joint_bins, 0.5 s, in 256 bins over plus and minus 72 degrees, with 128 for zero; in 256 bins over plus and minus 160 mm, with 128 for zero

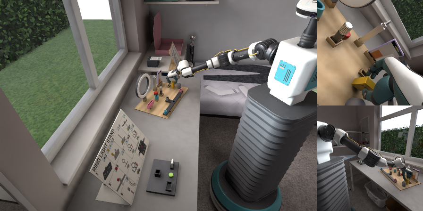R joints -7 59 60 30 -41 35, 286 -774 67, -19 -18 -97, 69 -72 0, 33, tips 15 23 124, 24 71 126, 6 71 125, -10 40 66, -21 39 59. Torso joints 451. Base. Camera 988 531 1002, -31 -72 -63, -90 42 -4

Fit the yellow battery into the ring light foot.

128 128 128 128 128 128 3 130 142 128 126 117 128 126 115 128 128 128 128 128 128 128 128 128 128 128
